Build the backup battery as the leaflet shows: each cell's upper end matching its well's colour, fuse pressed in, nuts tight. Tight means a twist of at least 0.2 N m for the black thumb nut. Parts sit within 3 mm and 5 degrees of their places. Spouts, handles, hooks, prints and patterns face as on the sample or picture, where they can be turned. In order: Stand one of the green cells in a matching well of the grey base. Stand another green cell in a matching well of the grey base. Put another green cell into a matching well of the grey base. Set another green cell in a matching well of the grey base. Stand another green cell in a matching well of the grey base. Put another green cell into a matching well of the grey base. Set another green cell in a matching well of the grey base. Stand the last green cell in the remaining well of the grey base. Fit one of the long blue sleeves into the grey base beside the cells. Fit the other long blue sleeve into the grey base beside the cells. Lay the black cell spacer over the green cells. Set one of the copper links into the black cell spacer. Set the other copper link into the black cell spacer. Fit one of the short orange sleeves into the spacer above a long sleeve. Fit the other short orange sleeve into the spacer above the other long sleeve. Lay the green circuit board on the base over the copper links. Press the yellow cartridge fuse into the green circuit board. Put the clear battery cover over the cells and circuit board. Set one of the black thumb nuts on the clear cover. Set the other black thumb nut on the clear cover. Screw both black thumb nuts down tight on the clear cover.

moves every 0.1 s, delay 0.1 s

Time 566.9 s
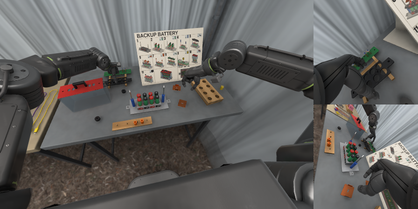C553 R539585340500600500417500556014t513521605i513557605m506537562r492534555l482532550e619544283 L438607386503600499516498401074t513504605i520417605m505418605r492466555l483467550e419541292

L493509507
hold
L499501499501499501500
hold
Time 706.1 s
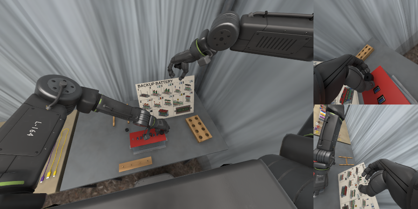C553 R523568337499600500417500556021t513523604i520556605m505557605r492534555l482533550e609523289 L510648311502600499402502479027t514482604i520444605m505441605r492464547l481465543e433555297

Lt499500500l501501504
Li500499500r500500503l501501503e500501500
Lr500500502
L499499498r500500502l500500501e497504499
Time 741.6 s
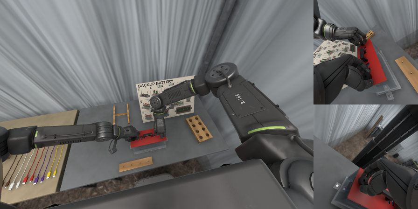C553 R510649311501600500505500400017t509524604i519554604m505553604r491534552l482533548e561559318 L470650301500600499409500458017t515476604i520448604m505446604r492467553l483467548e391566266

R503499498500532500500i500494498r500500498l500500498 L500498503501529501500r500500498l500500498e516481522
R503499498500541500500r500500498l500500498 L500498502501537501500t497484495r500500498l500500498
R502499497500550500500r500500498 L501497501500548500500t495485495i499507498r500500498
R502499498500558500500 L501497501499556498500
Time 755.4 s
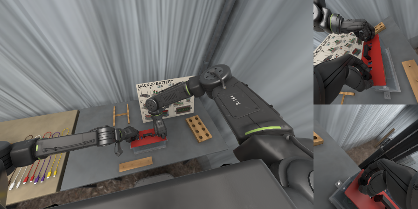C553 R510650311500600500527500404019t510523604i519554605m505553604r492534554l482533548e557561318 L469651301499600499420499439019t513477604i520446605m505444605r492467554l482467548e390576259

R503499498500544501500t505516495i499491497m500495498r500500498 L499498503501541500500i499505498r500500498e518465537
R503499497500548500500r500500498l501500498 L500498503501544501500r500500498l500500498
R502499497500553500500t506516495r500500498l501501498 L501497502501550500500i499506498r500500498l500500498
R502499498500558500500t508517495i499492498r500500498 L502497500500556498500t498487496i498509497r500500498
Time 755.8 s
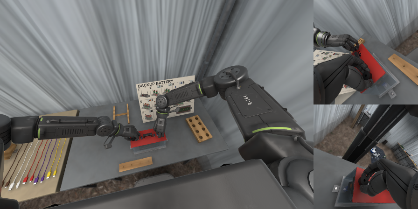C553 R510649311500600500473501404017t509524604i520554605m505553604r492534551l482533546e569560316 L468650302498600500401498486018t515475604i520445605m505444604r492467551l483467546e393562271

R502499498500561501500 L503497500499560498500
R503499497500559501500t509517495i499493498r500500498l500500498e541498484 L503497499499557498500t496488496r500499498l500499498e530512524
R503499497500553501500e530494488 L503497499499552499500
R502499497500548501500 L503497499499546499500e533501526
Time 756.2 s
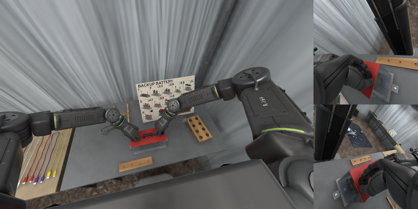C553 R510650311501600501419502442017t509524604i520554605m505553604r492534549l483534544e583559312 L469650302499600500413499549018t515475604i520445605m505444604r492466549l482466544e400568276

R501499497500538502500i499490497m500494498r499501499l499501499e491473507 L503497500500537500500
R500498494498529502500 L502497500500529500500t496486496i499508498r500499499l500499499
R500498493498522502500 L502497499500523500500
R501498494499520501500 L503497499500520500500e516497511
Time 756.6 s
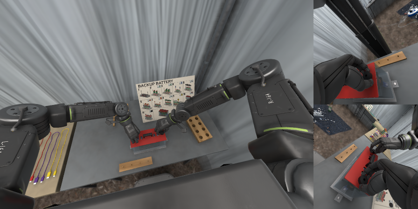C553 R511649312501600501401501486017t512525604i520555605m505553604r491535548l481535543e585553312 L469650302500600500443500582018t514475604i520445605m505445604r492466548l482466543e409568283

R501499495501520501500t509517495i498492497r500501499 L503497498500520500500
R501499495501520500500 L502497498500519500500e519492513
R501499495501524500500 L502498498500523500500e524489516
R501499495500536500500 L502498498500536500500e536481522
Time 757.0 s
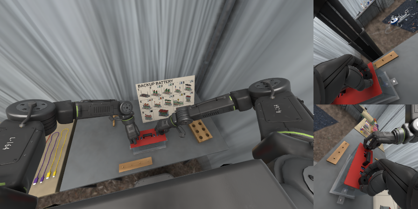C553 R510649310500600499400501509017t510524604i519554605m505553604r491536547l481535543e596564304 L469650301501600500463500593018t514475604i521445605m505444604r492465547l482465543e413567286

R501499495500550500500 L502498498501549500500e543481523
R501499496501560500500 L502497498501558501500
R500498496502559501500e493545479 L502497498500555501500e541489515
R500498496502541501500t509514495i499489497m499492497 L501498498500539501500
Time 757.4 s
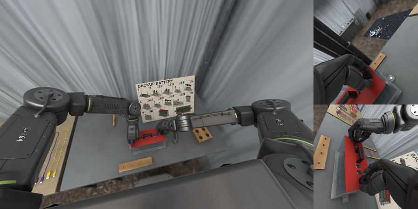C553 R510650310502600498416502555017t511526604i519556605m505554604r491536547l481535543e600579294 L469650301501600500510499599018t513475604i520445605m505444604r492465547l482465543e424561292

R499498497502522501500
hold
Rt504514496i499487497m500494498 L501498498t496488496r499499500
hold
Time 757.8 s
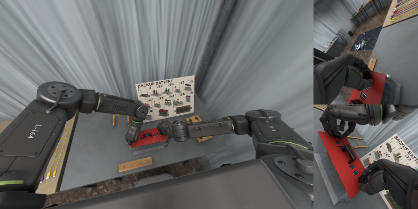C553 R511649311500600500441500581017t515525604i520557605m504553604r491536547l481535543e598586291 L468650302500600500543500590018t513475604i520445605m505444604r492465547l482465543e431559295

Rt503513496i499489497m501496498 Lt497489497
R498499496500498500500t502506498i499495498m500498499 L501498498500499500500t499495499i499504499m500503499
R497499497500495500500t501500500i500501500m499500500 L500498497500496500500t501500500i500499500m500499500r501501500
R497499497500481500500t500499500i500501500m499501500 L499498497500482500500t501501500i500499500
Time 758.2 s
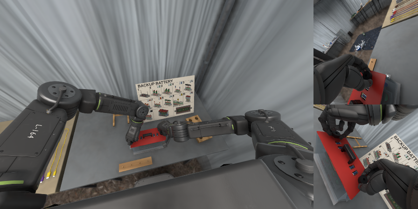C553 R511649311500600500442500581017t514525604i520557605m505553604r491536547l481535543e598586291 L469650302500600500543500590018t512475604i521444605m505444605r491464547l482465543e431559295

R497499498500462500500t501499500i500502500m500502500 L499498497500464500500t500502500i500499500m500499500e479504493
R498500497500446500500t501498500i500502500m500502500 L498499498500449500500t500502500i500498500m500498500
R498499498500438500500t500497500i500503500m501502500e494448532 L498500499500442500500t500502500m500497500e463504485
R498498499500446501500m501501500 L498500499500447499500i500498500m500499500
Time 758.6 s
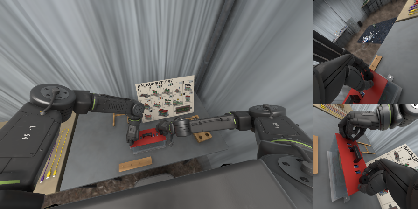C553 R510650311501600500417501556022t515523604i520559606m503556604r491536547l481535543e599580295 L468649302500600501512499599023t513478604i521442605m505442605r492465547l482465542e425561294

R499497501500459502500i499500500m501500499 L499499498500459499500
R500497501500470501500t500499500i500499500 L499499498500469499500t500502500r500501502l500500502
R501498500500474501500t500498500m500501500r500500501l500499502 L500499498500474500500i499499500m500499500r500501505l500501503
R501499501501476500500t499498500r500500503l501499503e460456529 L500499499500476500500l501502505e484499491
